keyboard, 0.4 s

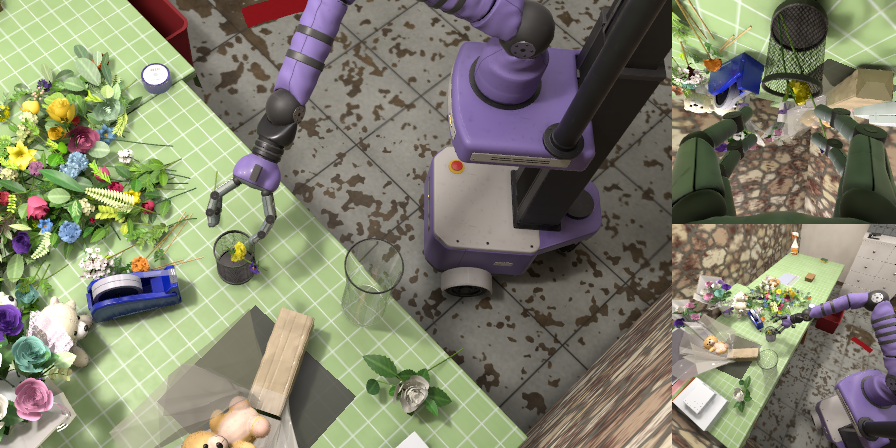R -118 1392 653, -37 51 -78, 93 14 -35, 68, tips 19 -42 147, 18 42 147, -18 42 146, -18 -42 146. Camera 1541, 5 90 43, 100 -6 0

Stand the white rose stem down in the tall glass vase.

> d44 r62 w7 i6 e1 l6 z2
